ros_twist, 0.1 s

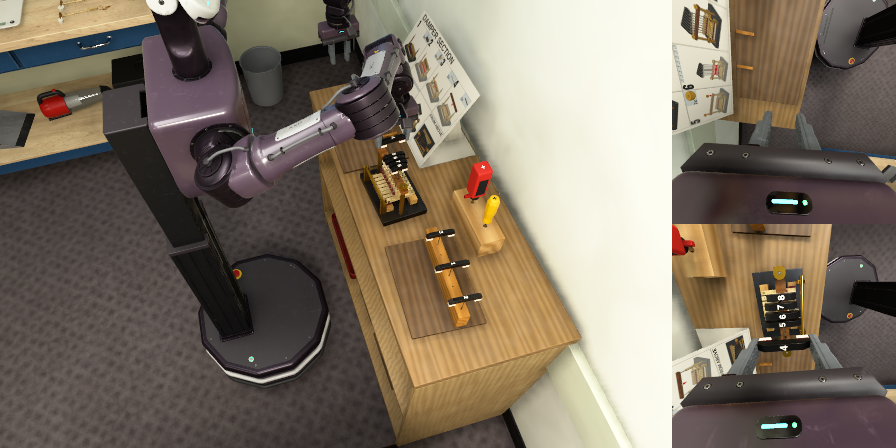R 497 -11 243, 0 1 -100, -100 -6 0, 70. L 447 334 260, 0 0 -100, -100 -6 0, 33. Base. Camera 149 -869 1229, 11 54 -83, 96 -26 -4

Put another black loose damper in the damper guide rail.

right_twist: {linear: {x: -0.003, y: -0.002, z: -0.022}, angular: {x: 0.00, y: 0.00, z: 0.00}}
right_gripper: {position: 0.064}
left_twist: {linear: {x: 0.000, y: 0.000, z: 0.000}, angular: {x: 0.00, y: 0.00, z: 0.00}}
left_gripper: {position: 0.033}
cmd_vel: {linear: {x: 0.000, y: 0.000}, angular: {z: 0.00}}
